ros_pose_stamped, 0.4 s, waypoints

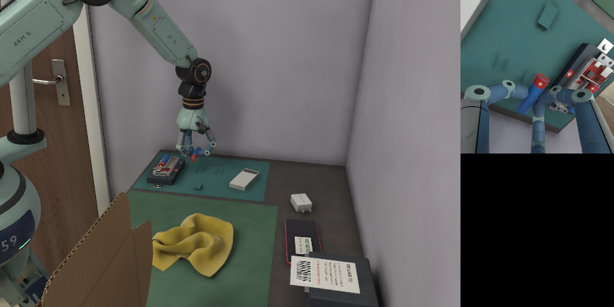R 244 478 50, -2 -1 -100, -96 -27 2, 10, tips 0 -23 133, 6 6 133, -6 6 133. Base. Camera 795 -449 556, -38 82 -42, 90 43 2
pose: {position: {x: 0.2438, y: 0.4776, z: 0.0505}, orientation: {x: 0.797, y: -0.604, z: -0.003, w: 0.010}}
gripper: {position: 0.0104}
thumb: {thumb_x: 0.0000, thumb_y: -0.0227, thumb_z: 0.1329}
index: {index_x: 0.0060, index_y: 0.0060, index_z: 0.1326}
middle: {middle_x: -0.0060, middle_y: 0.0058, middle_z: 0.1330}
base: {forward: 0.0000, left: 0.0000, turn_left: 0.000}

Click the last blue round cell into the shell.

pose: {position: {x: 0.1914, y: 0.4410, z: 0.0549}, orientation: {x: 0.792, y: -0.600, z: -0.064, w: 0.087}}
gripper: {position: 0.0000}
thumb: {thumb_x: 0.0000, thumb_y: -0.0131, thumb_z: 0.1282}
index: {index_x: -0.0030, index_y: -0.0018, index_z: 0.1242}
middle: {middle_x: 0.0032, middle_y: -0.0019, middle_z: 0.1245}
